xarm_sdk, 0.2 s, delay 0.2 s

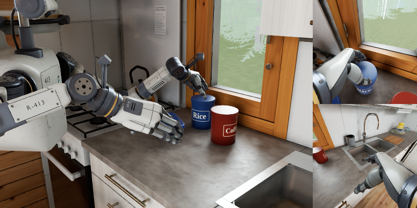R 439 -193 238, 22 56 -80, 97 -19 13, 96, tips 15 -12 123, 21 103 125, 4 106 126, -12 107 122, -28 104 103. L 599 403 163, 58 10 -81, -3 -99 -14, 68, tips 10 -4 124, 21 -87 125, 4 -88 125, -15 -87 122, -27 -87 110. Camera 507 -868 534, -9 94 -32, 100 9 -2
right.set_servo_cartesian([438.5, -192.6, 237.6, 170.8, -35.9, 84.4])
right.set_gripper_position(850)
right.move_thumb(15.1, -12.5, 122.8)
right.move_index(20.7, 103.3, 125.0)
right.move_middle(4.1, 105.8, 125.6)
right.move_ring(-12.5, 107.3, 121.8)
right.move_little(-28.1, 103.9, 102.5)
left.set_servo_cartesian([598.9, 403.0, 163.5, -170.2, -34.9, -7.5])
left.set_gripper_position(604)
left.move_thumb(9.8, -4.4, 123.7)
left.move_index(21.0, -87.3, 125.5)
left.move_middle(4.1, -87.9, 125.3)
left.move_ring(-15.1, -87.4, 122.0)
left.move_little(-26.7, -87.0, 109.8)

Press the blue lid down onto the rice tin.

right.set_servo_cartesian([438.5, -192.8, 237.8, 170.8, -35.9, 84.4])
right.move_thumb(15.0, -12.6, 123.3)
right.move_index(20.8, 106.2, 123.9)
right.move_middle(4.1, 106.0, 125.6)
right.move_ring(-12.4, 107.2, 121.8)
right.move_little(-28.1, 104.4, 102.5)
left.set_servo_cartesian([598.6, 403.0, 169.5, -170.2, -35.1, -7.5])
left.set_gripper_position(599)
left.move_thumb(13.8, -5.4, 124.7)
left.move_middle(4.0, -88.3, 125.3)
left.move_ring(-13.5, -87.7, 121.9)
left.move_little(-27.6, -90.4, 108.4)
